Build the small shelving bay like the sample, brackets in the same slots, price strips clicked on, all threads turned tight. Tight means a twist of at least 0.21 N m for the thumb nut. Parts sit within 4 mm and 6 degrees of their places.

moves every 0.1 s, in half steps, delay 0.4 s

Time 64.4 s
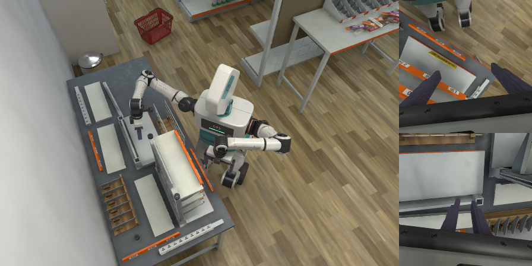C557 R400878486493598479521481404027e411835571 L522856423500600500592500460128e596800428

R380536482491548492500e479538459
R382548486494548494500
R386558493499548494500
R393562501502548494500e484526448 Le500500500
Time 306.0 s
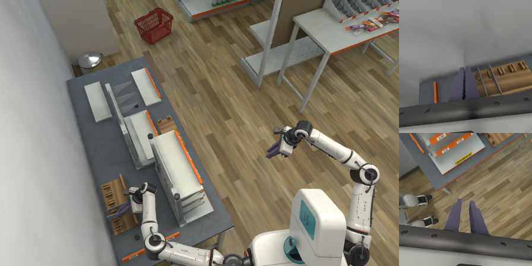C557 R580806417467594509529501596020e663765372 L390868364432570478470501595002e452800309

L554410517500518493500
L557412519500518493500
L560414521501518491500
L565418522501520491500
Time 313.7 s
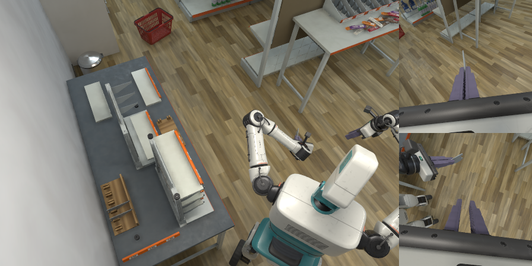C557 R684806446479594527581501559020e723765357 L638855474520564574596500474002e562780450

B557503540
B559503541
B561502542
B564502544
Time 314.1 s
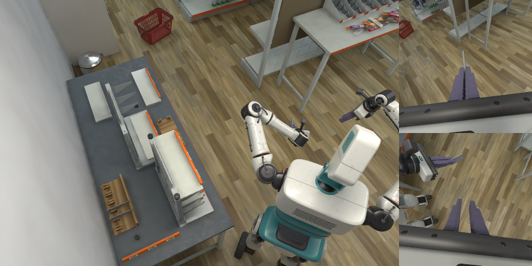C557 R683806472476594525574501567020e731765387 L633855495512564576599500484002e560780463

B566503545
B568503547
R497500501 L497500501 B569503548
B570503549
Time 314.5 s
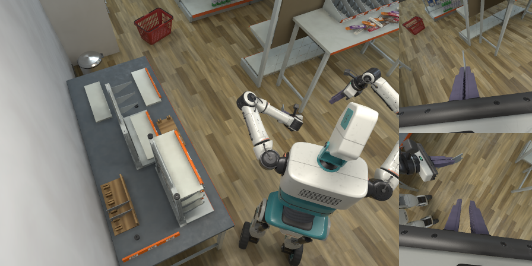C557 R676806504473594522565501576020e735765425 L624855520502564577600500497002e556780478

B571503549
B573503550
B574503550
B574504551
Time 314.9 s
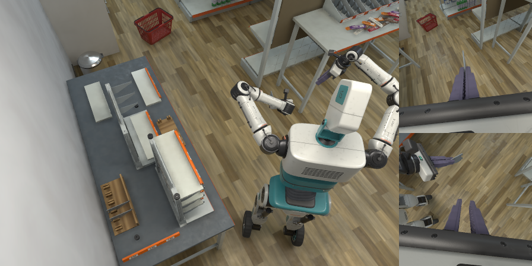C557 R664806538470594517553501585020e734765468 L611855547491564576599500512002e549780496

B574504551
B575504552
B575503552
B574503552
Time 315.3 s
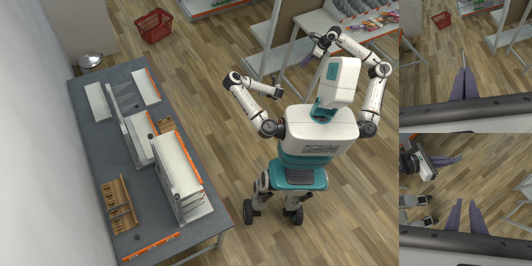C557 R647806573468594513539501592020e726765514 L592855573480564574596500527002e540780513

B574504551
B574504551
B573503550
B572503550
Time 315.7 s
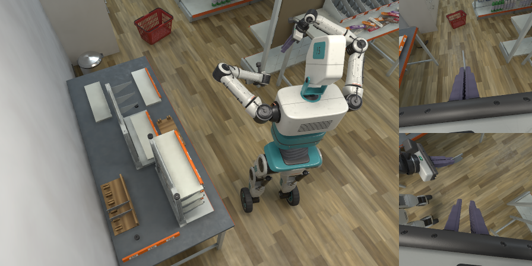C557 R623806605466594507524501597020e710765560 L569855597468564570591500542002e527780528

B571503549
B570503548
B569503547
L500500500 B567503546
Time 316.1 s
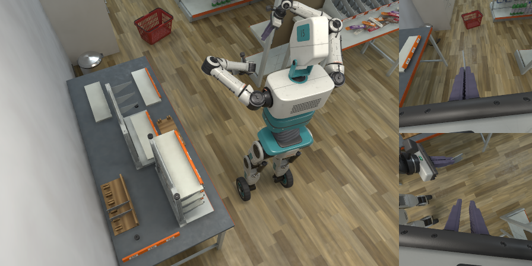C557 R594806632466594502508501600020e688765602 L543855616457564564583500555002e512780542

B565503545
B563503544
B561502543
B559502541
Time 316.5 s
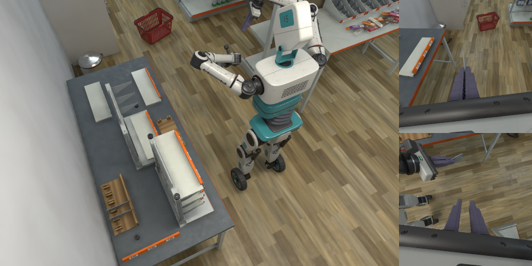C557 R564806654466594497494501600020e661765638 L516855630448564557574500567002e496780552

B557502539
B554502537
B551502535
B548501533
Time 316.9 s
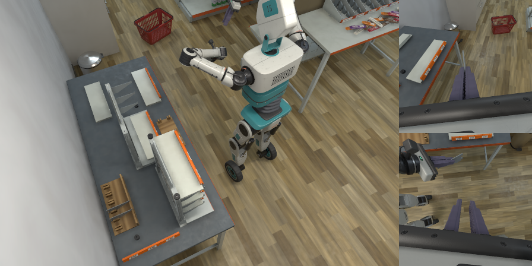C557 R534806669467594492480501598020e632765667 L489855639441564549564500576002e480780559

B546501531
B543501529
B539501527
B536501525
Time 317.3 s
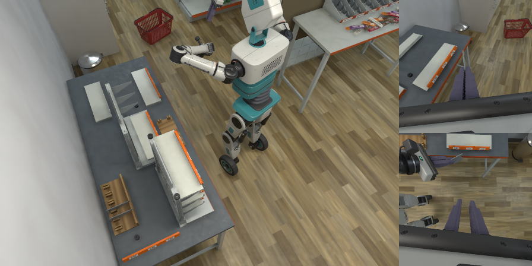C557 R511806678467594489471501596020e605765688 L469855644437564543556500583002e466781564

R503498499 B532501523
B529500520
B526500517
L502498501 B522500515
